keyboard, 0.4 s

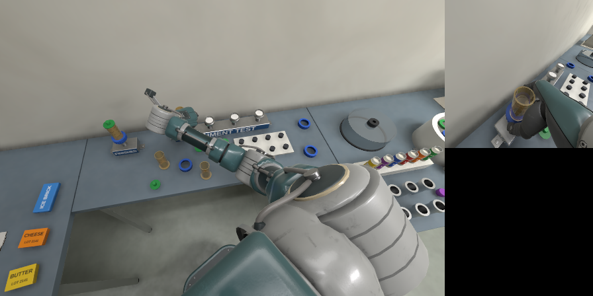R -161 615 520, -27 90 34, 81 2 58, 46, tips 15 12 125, 24 71 125, 6 74 125, -10 40 60, -21 40 54. Base. Head -38 58. Camera 709, 0 85 53, 100 0 0

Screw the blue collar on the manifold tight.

> e31 x15 middle 0 1 0 ring 0 1 -2 little 0 1 -2
